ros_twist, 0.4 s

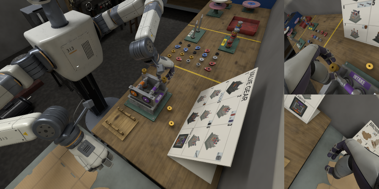R 563 -284 136, 0 0 -100, 100 5 -1, 24, tips 15 27 124, 23 66 126, 7 67 125, -9 40 66, -21 39 59. L 551 144 164, 0 -1 -100, -43 -90 1, 28, tips 15 -25 124, 24 -68 125, 6 -68 125, -10 -40 66, -21 -39 60. Camera 766 -271 657, -40 44 -80, 80 60 -6

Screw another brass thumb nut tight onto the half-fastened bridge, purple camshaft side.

right_twist: {linear: {x: 0.000, y: 0.000, z: 0.000}, angular: {x: 0.00, y: 0.00, z: 0.00}}
right_gripper: {position: 0.024}
right_thumb: {thumb_x: 0.000, thumb_y: 0.000, thumb_z: 0.000}
right_index: {index_x: 0.000, index_y: 0.000, index_z: 0.000}
right_middle: {middle_x: 0.000, middle_y: 0.000, middle_z: 0.000}
right_ring: {ring_x: 0.000, ring_y: 0.000, ring_z: 0.000}
right_little: {little_x: 0.000, little_y: 0.000, little_z: 0.000}
left_twist: {linear: {x: 0.001, y: -0.001, z: 0.002}, angular: {x: 0.01, y: -0.01, z: 1.82}}
left_gripper: {position: 0.018}
left_thumb: {thumb_x: 0.003, thumb_y: -0.006, thumb_z: 0.000}
left_index: {index_x: 0.000, index_y: 0.017, index_z: 0.000}
left_middle: {middle_x: 0.000, middle_y: 0.020, middle_z: 0.000}
left_ring: {ring_x: 0.000, ring_y: 0.000, ring_z: 0.000}
left_little: {little_x: 0.000, little_y: 0.000, little_z: 0.000}
